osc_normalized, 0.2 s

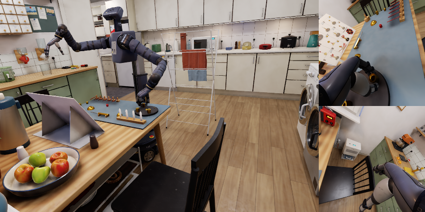R 608 -59 1187, 0 0 -100, 100 0 0, 96, tips 15 -12 123, 21 106 124, 4 106 125, -13 107 122, -28 104 102. L 154 570 799, -3 -4 -100, -92 40 1, 23, tips 15 -25 124, 23 -64 126, 6 -63 126, -10 -43 56, -22 -42 51. Base. Camera 719 1753 1270, -48 -80 -35, -84 53 -7

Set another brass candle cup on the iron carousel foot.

[0.000, 0.000, 0.000, 0.000, 0.000, 0.000, -1.00, 0.000, 0.000, 0.000, 0.000, 0.000, 0.000, 0.000, 0.000, 0.000, 0.000, 0.000, 0.000, 0.000, 0.000, 0.000, 0.002, 0.004, 0.000, 0.008, 0.006, 0.685, 0.28, -0.001, 0.017, -0.001, 0.002, -0.045, -0.006, 0.000, -0.031, -0.001, -0.002, -0.002, 0.018, -0.003, 0.005, 0.024, 0.000, 0.000, 0.000]
